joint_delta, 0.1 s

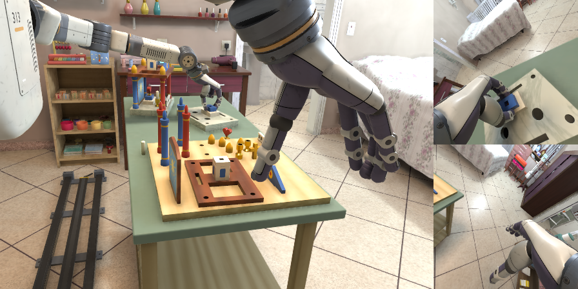R joints 5 110 -2 116 -89 51 -149, 484 -419 287, 0 0 -100, 100 0 0, 96, tips 15 -12 123, 21 106 124, 4 106 125, -13 107 122, -28 104 102. L joints 64 64 -74 61 71 -42 21, 635 583 59, 1 0 -100, -95 -31 -1, 28, tips 16 -25 124, 23 -68 125, 6 -68 125, -9 -41 61, -21 -40 55. Torso joints 671. Base. Camera 294 -704 439, 26 89 -38, 96 -26 5

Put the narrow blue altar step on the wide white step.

R500500500500500500500500 L499500500499501501499485t500495499i500502500m500502499r500500500l500500500 B500500500
